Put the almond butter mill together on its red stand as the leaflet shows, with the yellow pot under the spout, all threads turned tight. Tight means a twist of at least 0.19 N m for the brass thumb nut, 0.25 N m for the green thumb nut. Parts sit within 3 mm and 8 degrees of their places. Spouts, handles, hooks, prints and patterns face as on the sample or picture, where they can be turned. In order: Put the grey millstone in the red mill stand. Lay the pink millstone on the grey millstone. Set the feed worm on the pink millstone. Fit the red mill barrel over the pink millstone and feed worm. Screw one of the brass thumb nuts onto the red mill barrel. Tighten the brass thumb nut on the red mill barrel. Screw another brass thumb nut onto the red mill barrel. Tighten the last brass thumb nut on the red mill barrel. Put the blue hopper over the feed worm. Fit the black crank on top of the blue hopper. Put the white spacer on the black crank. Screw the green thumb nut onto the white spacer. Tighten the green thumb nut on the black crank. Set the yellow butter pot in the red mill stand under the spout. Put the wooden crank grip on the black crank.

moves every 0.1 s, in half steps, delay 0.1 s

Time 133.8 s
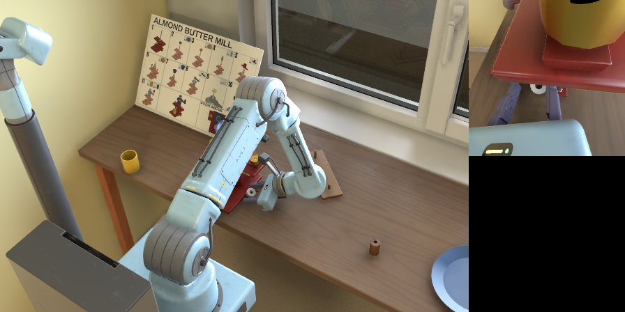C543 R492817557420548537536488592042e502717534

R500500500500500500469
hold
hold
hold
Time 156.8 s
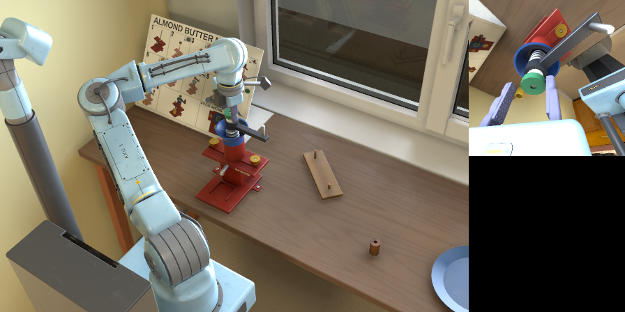C543 R484759566500600500554500416053e409715533

R512500516500386500500
R508500517500386500500e531442481
R505498519500386500500
R500500520500384500500
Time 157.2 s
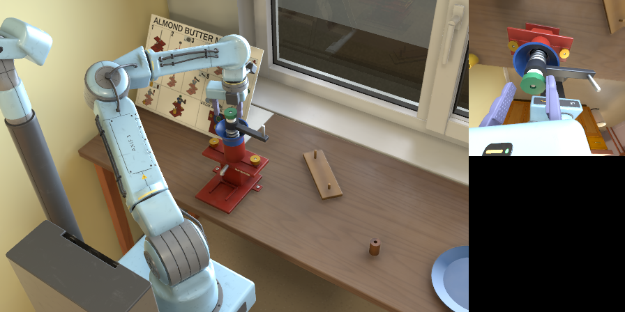C543 R487759569500600500599500487053e415700529

R495500519500388500500
R491498517500388500500
R490498516500386500500e535454477
R486500514500386500500e533458477
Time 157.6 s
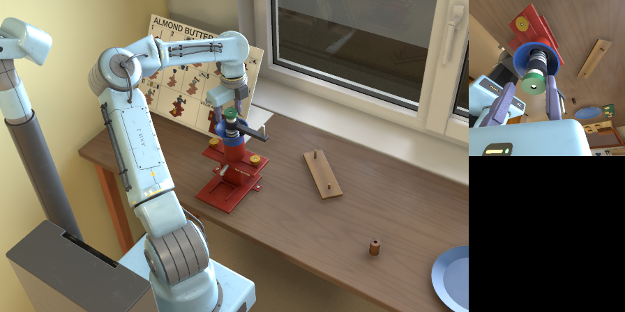C543 R486759573500600500574500567053e423688524

R480500510500384500500e533460474
R481498505500384500500
R482500499500388500500
R480500498500386500500
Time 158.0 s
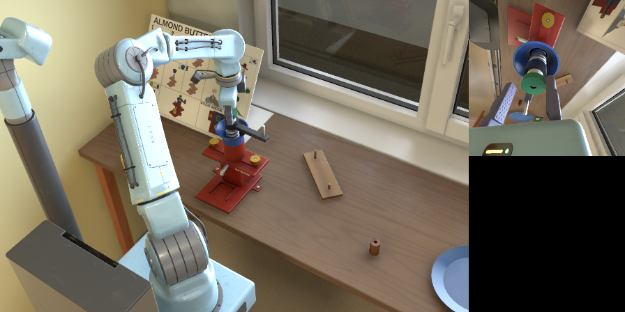C543 R482759575500600500496500600053e431679518

R481500492500386500500
R483500488500386500500e530472474
R486500486500386500500
R489500483499386498500
